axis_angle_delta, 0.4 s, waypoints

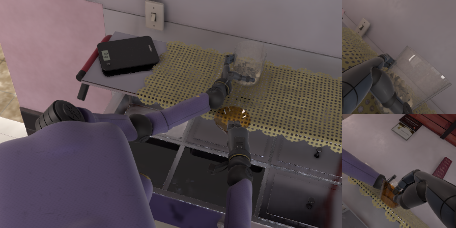R 529 234 1287, 29 71 -64, 25 59 77, 0, tips 17 36 105, 26 49 106, 7 49 106. L 703 529 1265, 99 11 -11, 11 -99 0, 83, tips 16 25 95, 26 -107 97, 7 -107 97. Camera 44 -616 2379, 22 65 -73, 95 -30 2

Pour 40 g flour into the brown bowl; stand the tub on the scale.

right position: 0.0 0.0 0.0; rotation: 0.93 -0.37 -0.01 0.1; gripper: 0.1; thumb: 0.3 1.9 -0.9; index: 0.0 -1.2 -0.5; middle: 0.0 -1.4 -0.9
left position: 0.4 -0.2 0.0; thumb: 0.1 0.0 0.0; index: 0.0 -0.1 0.0; middle: 0.0 0.0 0.1
